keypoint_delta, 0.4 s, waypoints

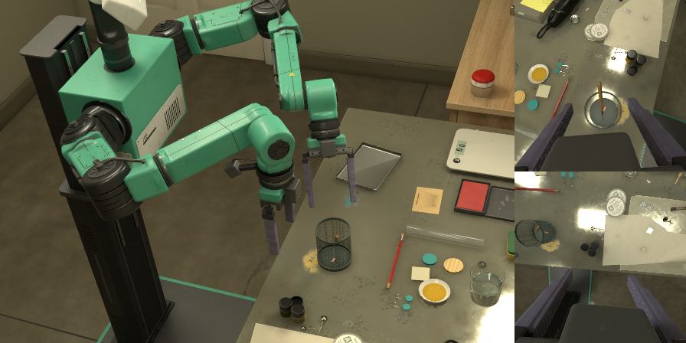R -62 1071 1063, 0 100 0, -36 0 -93, 80. L 43 1172 1255, 3 85 -53, -100 -1 -7, 80. Camera 2118, -7 65 76, 99 10 0

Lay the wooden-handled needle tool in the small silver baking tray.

R500500500500500500500500500 L500526484534500502466499497
